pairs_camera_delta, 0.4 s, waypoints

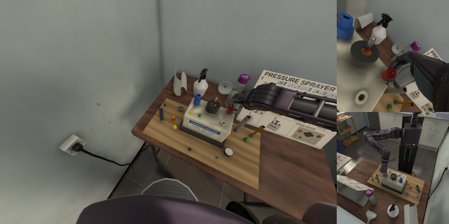R 290 -13 528, 0 60 80, 27 -77 58, 25, tips 12 20 104, 20 57 105, 5 57 105, -8 33 50, -18 34 45. Base. Camera 612, 0 -60 -80

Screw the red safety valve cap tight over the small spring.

position x=-1 y=+0 z=+1 rotation rx=-0.5 ry=+30.2 rz=+40.3 grip=-15 thumb thumb_x=+4 thumb_y=+18 thumb_z=-5 index index_x=-1 index_y=-9 index_z=-3 middle middle_x=+0 middle_y=-9 middle_z=-3 ring ring_x=+0 ring_y=+1 ring_z=-3 little little_x=+0 little_y=+1 little_z=-1 | base forward=+0 left=+0 turn_left=+0.0
